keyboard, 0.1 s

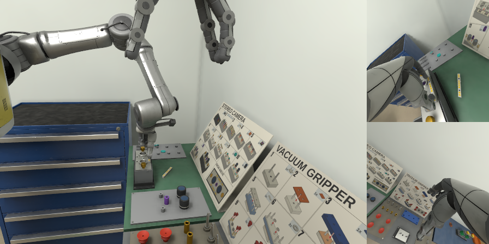R -10 11 340, 0 100 0, 98 0 19, 104, tips 9 -10 133, 25 112 135, 7 113 135, -11 113 131. L -119 418 823, 0 100 0, 23 0 -97, 30, tips 14 -18 127, 16 -82 127, 7 -47 80, -11 -44 71. Base. Camera 509, 1 32 95, 100 -4 0

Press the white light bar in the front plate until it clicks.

L> a1 f2 w1 x7 thumb 0 -7 0 index 1 8 -2 middle 0 -1 -2 ring 0 0 -3
